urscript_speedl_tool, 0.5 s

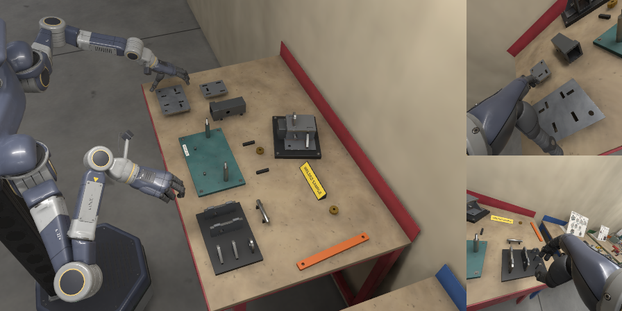R -177 957 680, 32 94 12, 92 -28 -25, 27, tips 15 25 124, 24 67 126, 6 67 125, -10 40 66, -21 39 59. L -270 1113 1333, 0 100 -1, -95 0 -32, 96, tips 15 31 112, 21 -124 112, 4 -124 113, -13 -125 110, -29 -119 90. Base. Camera 1197, 0 76 65, 100 0 0

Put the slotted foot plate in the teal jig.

speedl(in_tool([0.178, -0.131, 0.042, -0.16, 0.12, -0.32]), a=5) # right
rq_move(187) # right
set_thumb([0.000, -0.005, 0.002]) # right
set_index([0.002, 0.005, 0.000]) # right
set_middle([0.000, 0.005, 0.002]) # right
set_ring([0.000, 0.000, 0.002]) # right
set_little([0.000, -0.002, 0.002]) # right
speedl(in_tool([0.000, -0.005, 0.016, 0.00, 0.00, 0.00]), a=5) # left
rq_move(0) # left
set_thumb([0.000, 0.000, 0.000]) # left
set_index([0.000, 0.000, 0.000]) # left
set_middle([0.000, 0.000, 0.000]) # left
set_ring([0.000, 0.000, 0.000]) # left
set_little([0.000, 0.000, 0.000]) # left
set_base([0.000, 0.000, 0.000])
